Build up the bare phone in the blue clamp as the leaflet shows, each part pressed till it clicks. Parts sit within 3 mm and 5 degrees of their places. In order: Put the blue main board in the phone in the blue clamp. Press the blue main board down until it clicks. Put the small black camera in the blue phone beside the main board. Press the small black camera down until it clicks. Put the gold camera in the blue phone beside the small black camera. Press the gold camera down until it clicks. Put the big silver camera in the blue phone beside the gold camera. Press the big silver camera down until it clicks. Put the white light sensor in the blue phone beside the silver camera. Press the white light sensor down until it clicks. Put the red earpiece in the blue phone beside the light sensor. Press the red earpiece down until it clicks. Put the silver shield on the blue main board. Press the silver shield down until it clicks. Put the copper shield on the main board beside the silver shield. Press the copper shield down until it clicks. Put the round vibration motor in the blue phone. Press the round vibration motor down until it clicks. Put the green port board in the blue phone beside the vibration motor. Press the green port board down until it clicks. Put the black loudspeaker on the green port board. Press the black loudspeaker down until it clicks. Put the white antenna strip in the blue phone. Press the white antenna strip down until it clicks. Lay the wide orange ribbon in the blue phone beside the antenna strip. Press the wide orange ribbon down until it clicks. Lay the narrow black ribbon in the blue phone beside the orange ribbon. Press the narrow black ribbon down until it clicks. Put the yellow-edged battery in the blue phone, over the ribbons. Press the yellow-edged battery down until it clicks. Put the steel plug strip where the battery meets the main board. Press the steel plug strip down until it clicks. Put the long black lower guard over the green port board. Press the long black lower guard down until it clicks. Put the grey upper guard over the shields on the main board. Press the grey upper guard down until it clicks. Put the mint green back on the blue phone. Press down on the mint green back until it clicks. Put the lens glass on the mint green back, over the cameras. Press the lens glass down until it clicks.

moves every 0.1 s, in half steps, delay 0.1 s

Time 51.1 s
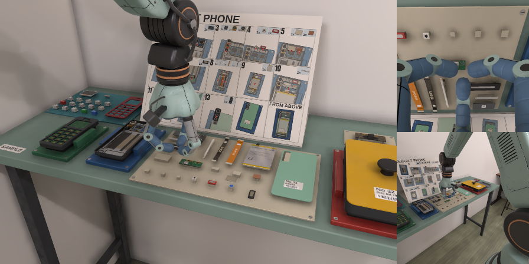C528 R487586390500600501437499578014t500485633i512508633m487508632e449470332

R527500461
R521500471
R512500485
hold
hold
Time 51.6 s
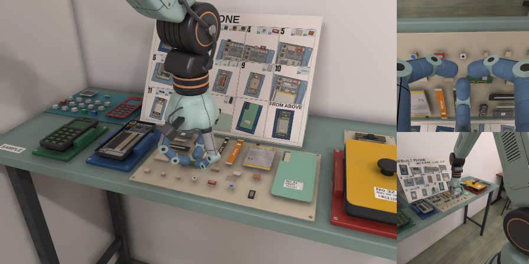C528 R495586380500600501437499578014t500485633i512508633m487508632e451468328

hold
R498512501
R498526501
R500536500
R500536500
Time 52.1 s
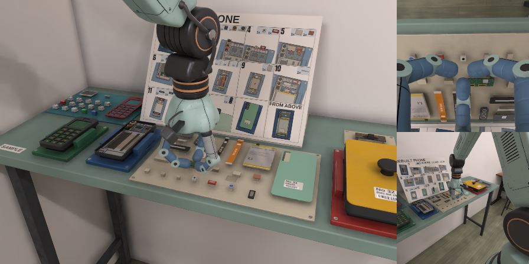C528 R494589380500600501437500578014t500485633i512508633m487508632e452469330

R500530500
R500522500
R500512500
hold
hold
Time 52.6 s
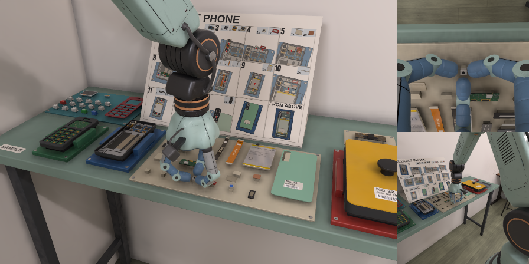C528 R495596380500600501437500578014t500485633i512508633m487508632e454472333

hold
Rt500505500i496497500m504497500
hold
Rt500505500i495497499m504497500
Rt500505500i495497499m504497500
Rt500500499i498499499m501499499
Rt500500499i498499498m502499498
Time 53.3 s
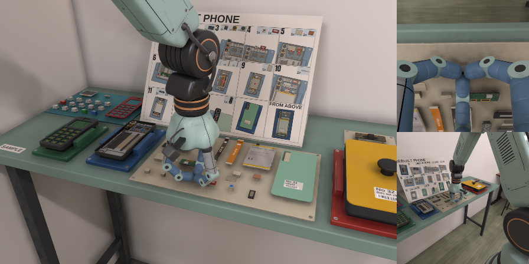C528 R494595380500600501437500578004t500490633i508505633m491505633e454472332

R500502500498500501500
R500502500
Ri499499499
hold
hold
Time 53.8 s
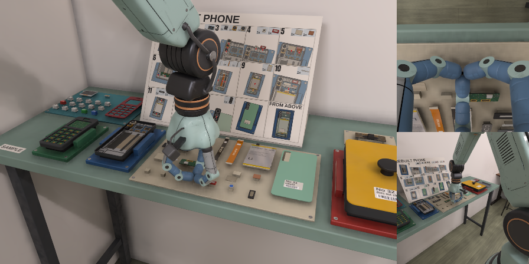C528 R494596380500600500437500578005t500489632i508505632m491505632e454472333

R499484503
R495468507
R482460530
R466464556
R452478577
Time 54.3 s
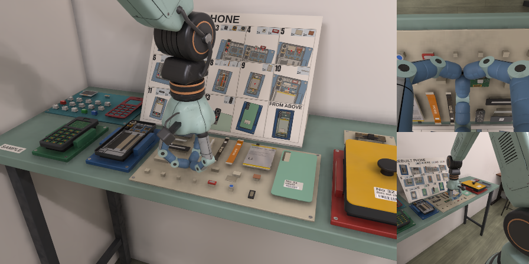C528 R492589385500600500437500578005t500489632i508505632m491505632e452470331

R444492587500498500500
R441498591
R441500591
R442500593
R443502590
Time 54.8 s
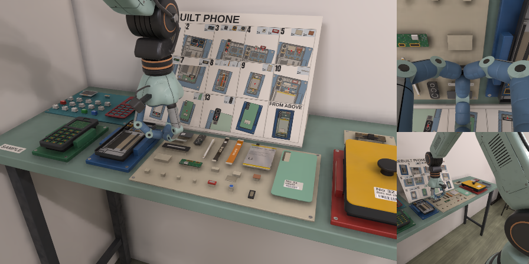C528 R476587409500600499437501577005t500489632i508505632m491505632e447475341

R446502587
R447502581503498501500
R456506568
R466510551
R482516530
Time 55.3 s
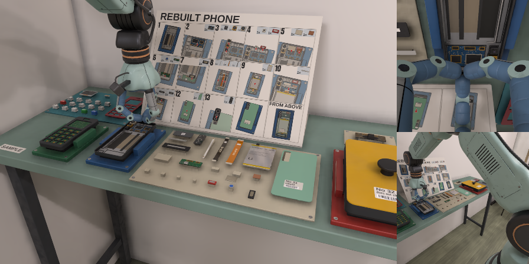C528 R463588430500600500436500577005t500489632i508505632m491505632e443485354

R491522514
R499516503
hold
hold
hold
Ri500499500m501500500
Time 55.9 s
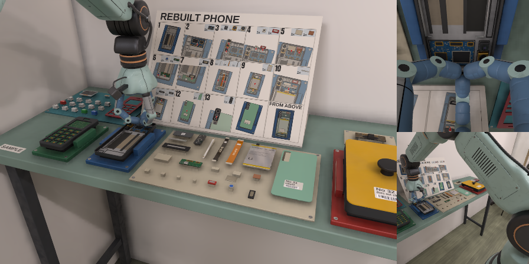C528 R461591433500600500436500577005t500489632i508505632m491505632e443489357

Rt500501500i499500500m501500500
Rt500498500i502501500m498501500
Rt500495500i504502500m496502500
Rt500496500i504502500
Ri503502500
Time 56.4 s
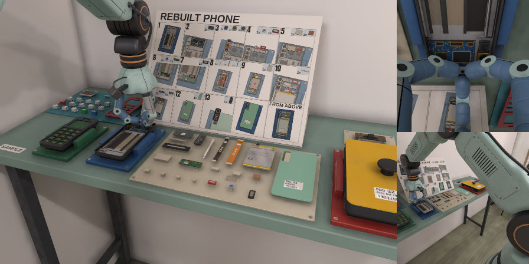C528 R461591433500600500436500577010t500486633i511506633m489506632e443489357

hold
hold
R500496500
R500492500
R500488500
R500486500
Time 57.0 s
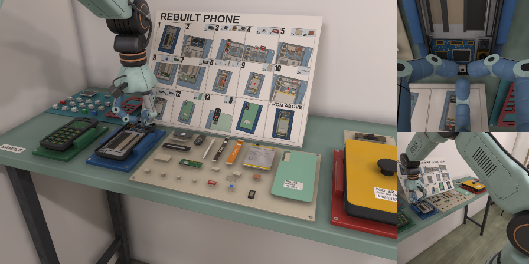C528 R461590433500600500436500577014t500485633i513508633m487507633e443488357

R500488500
hold
hold
hold
R496484493495500503500t500488501i510506500m490506500
R494468485488500504500t500481503i520512507m480512507
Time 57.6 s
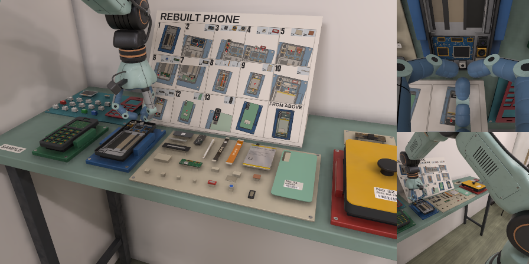C528 R461588433500600500436500577014t500485632i513508633m487507633e442487356

R491472473483500506500t500478510i523513513m477514513
R485486463478500509500t500481512i518510512m482510512
R487496466477500507500
R492500475483502506500t500495504
hold
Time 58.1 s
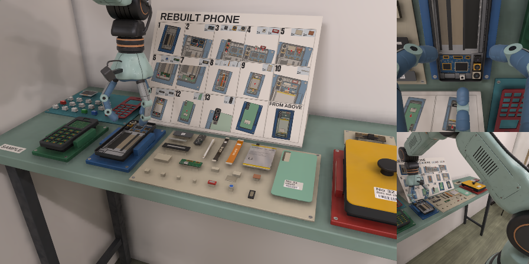C528 R458583425494599484436508576071t500457645i538522646m462522646e442488357

R500500496496500502500
Rt500498500
hold
Rt500504495i495497494m505497494
R501500502502500499500
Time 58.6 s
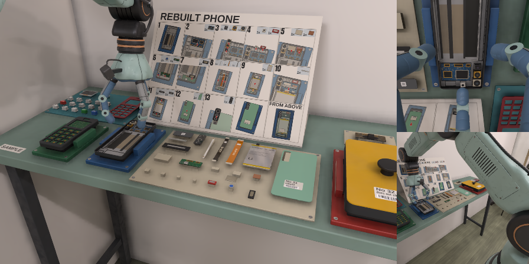C528 R457583423492598480436510576074t500455646i539523646m461522646e443489357

R503502505504500498500t500506494i495497494m505498494
R503502510505500497500t500505494i496498494m504498494
R504500512507500496500t500505494i496498494m504498494
R504500512507500496500i496498494m504498494
R506500512510500497500i496497496m504498496
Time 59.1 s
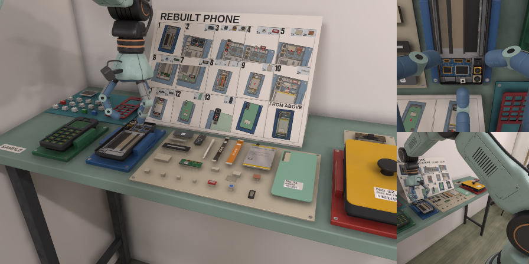C528 R458583425494599484436509577055t500464637i531518637m469518637e443488357

R507502514510498497500t500501499i496497498m504497498
R506500515509498495500t500502498i496497499m504497499
R506500515509500495500t500503498i495497500m505497500
R505500513510500497500t500504498i495498500m505498500
R506500511508500498500t500504499i495498500m505498500
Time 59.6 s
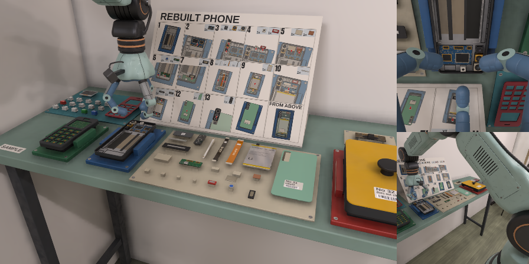C528 R460583429498600492436504577043t500467634i525514633m475514633e442487356

R506500511507500496500i495498500m505497500
R503502510505500497500t500502500i496497500m504497500
R502502508504500500500t500506500i496497500m504497500
R503500505504500500500i496497500m505497500
R502500504504500498500t500505500i495497500m505497500
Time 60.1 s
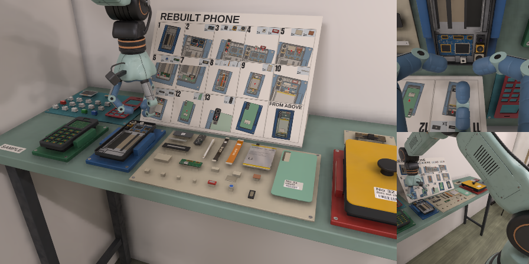C528 R461583432499600498436501577030t500473633i518510633m482510633e442486356

Rt500505500i495497500m505497500
Rt500505500i495497500m505497500
Rt500505500i495497500m505497500
Rt500505500i495497500m505497500
Rt500505500i495497500m505497500
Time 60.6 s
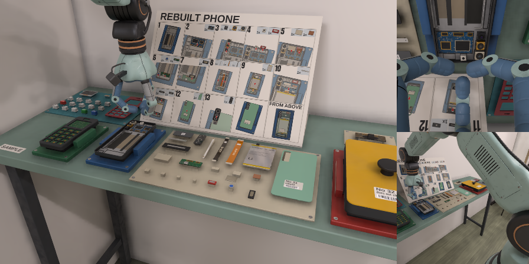C528 R461583433500600500436500577013t500481633i511506633m489506633e442486355

Rt500505500i495497500m505497500
Rt500505499i495498499m504498499
Rt500505500
R500508500t500505500
R500516500t500505500
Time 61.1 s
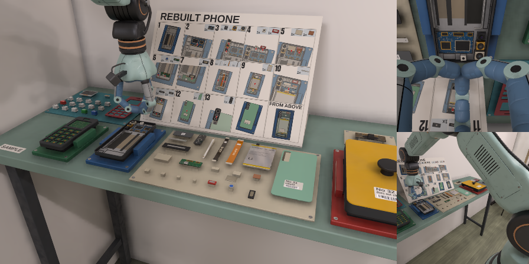C528 R461583433500600500436500577001t500489632i506503634m493503634e442486355

R500522500t500505500
R500524500t500502498i496498497m504498497
R501522502i495497497m505497497
R501518502t500502498
R500514500t500502499
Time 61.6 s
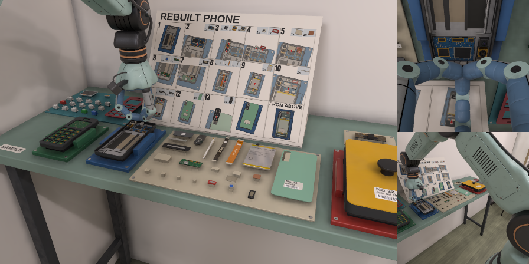C528 R461589433500600500436500577000t500492633i506504634m493503634e443488357

R499510498
hold
hold
R500504500
hold
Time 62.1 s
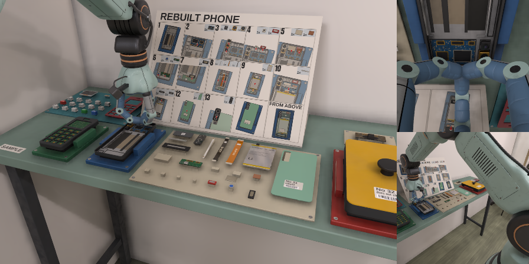C528 R461591433500600500436500577000t500491633i506503634m493503634e443489357

R500502500
hold
hold
R500502500500506500500
R500502500500512500500
R500502500500514500500
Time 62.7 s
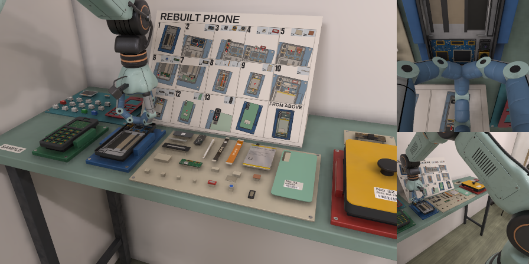C528 R461591433500600500437500578000t500491633i506503634m493503634e443489358

R502502499500512500500
hold
hold
R500502500500502500500
R500500500
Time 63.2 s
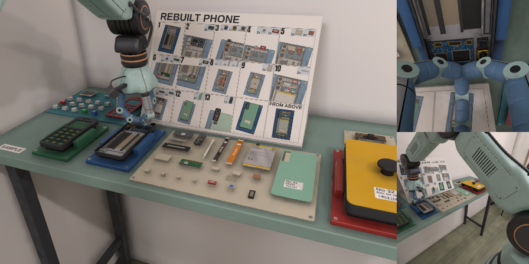C528 R461591433500600500443500582000t500491633i506503634m493503634e443489357

R500494500
R500488500
R500480500
R499474498
R500472500
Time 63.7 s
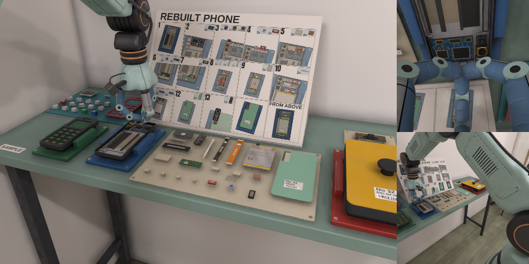C528 R461588433500600500444500583000t500491633i506503634m493503634e443488357

R500476500
R500486500
hold
hold
hold
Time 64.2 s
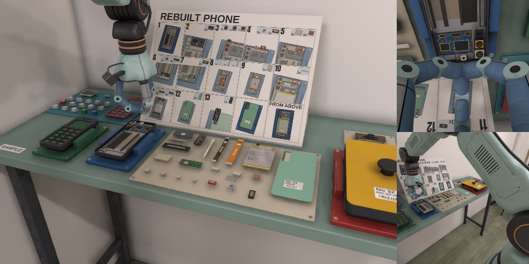C528 R461583433500600500444500583000t500491633i506503634m493503634e442486355

R496498493495500503500t500500501i498499499m502500499
R493498486491500505500t500487508i511507507m490507507
R489498479486500507500t500470513i527516512m474516512
R486496473484500508500t500467511i531518511m469518511
R487496475484500508500m477514506
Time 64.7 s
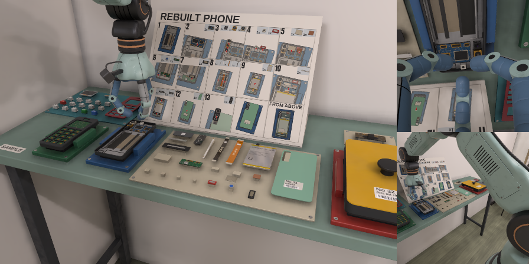C528 R459583429496600492444504583037t500471644i522513644m478512644e442487356

R488496477486500507500
R491498482488500506500
R493498486491500505500i502501500
Rt500499500
R501500497498500501500
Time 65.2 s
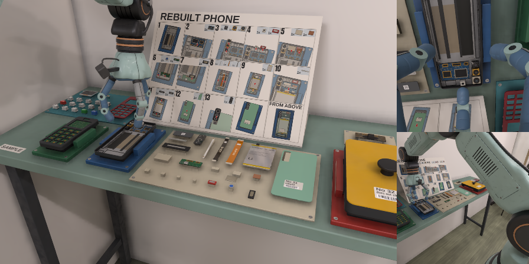C528 R456582424491598482444510582073t500456647i538522647m461522647e443488357

hold
hold
hold
R498504501
R498510501
R500512500
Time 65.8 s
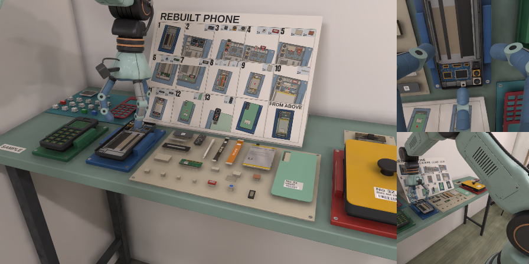C528 R456582424491598481444510582074t500455647i539522647m461523647e443488357

R500512500
R500512500
R500510500
R500510500
R500514500
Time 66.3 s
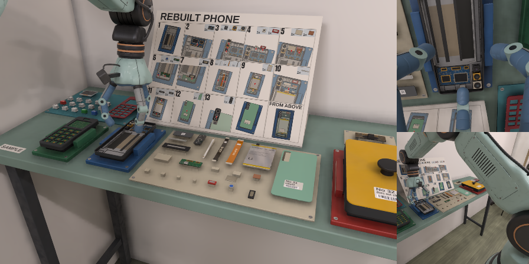C528 R456585424491598482444510582073t500455647i539522647m462522647e443489358

R499518498
R499520498m497501501
R498522496m496502502
R498524496m494503503
R497528495
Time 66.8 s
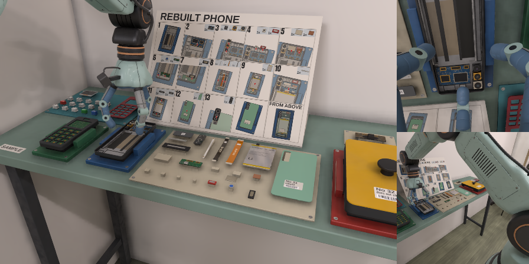C528 R457587424492598484444509582071t500455647i539522647m465520644e443489358

R501500502500500500500m492504504
R500498500498500501500m490505505
Rm491505503
Rm493504502
R500508500m493504501
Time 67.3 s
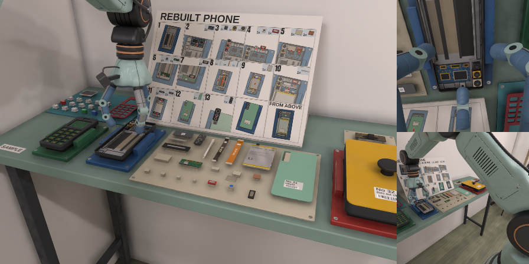C528 R457586424492599485444508582073t500455647i539522647m462522647e443488357

hold
R500504500
R500492500m492504501
R500486500
R501488502
Rm503499499
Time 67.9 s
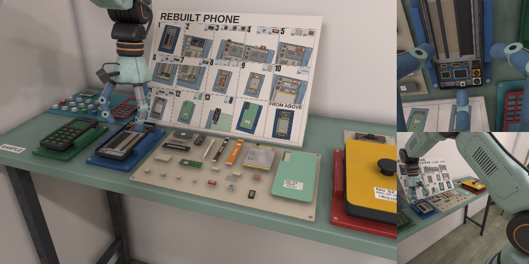C528 R457584424492598484444508582078t500455647i539522647m455525648e443488357

R500500500m506497499
hold
R503500496t500507494i492495490m506497497
R513494486502504499500t500511490i489494486m511494488
R526492473504508498500t500512487i490494488m510494487
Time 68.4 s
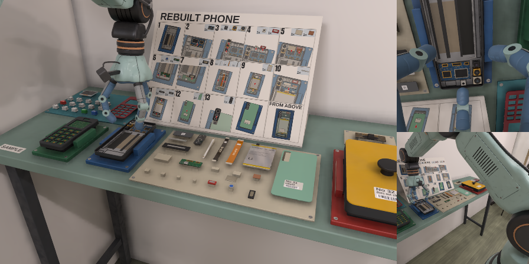C528 R457584424492598484444509582065t500459644i533519642m463521645e443488357

R544494455503512496500t500511491i491495494m509494489
R559498440504514495500i491495498m509495495
R567498429506518495500i489494499m509495498
R571498423506520495500t500502500i490494500m511494500
R574500421506520495500t500504500i495497500m509495500
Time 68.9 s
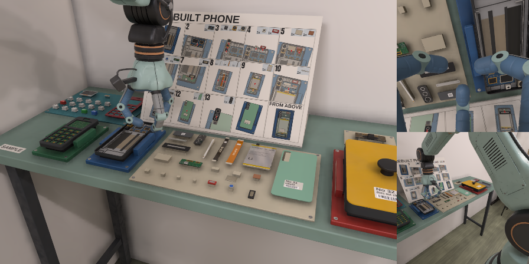C528 R472582409493599490456506590033t500473633i519511633m479512633e447479346

R575500423505520493500t500506500i496498500m505497500
R575500423505520493500t500506500m503498500
R571500425506518495500t500504500m502499500
R567500429504518495500t500504500
R562500437503516494500t500505500
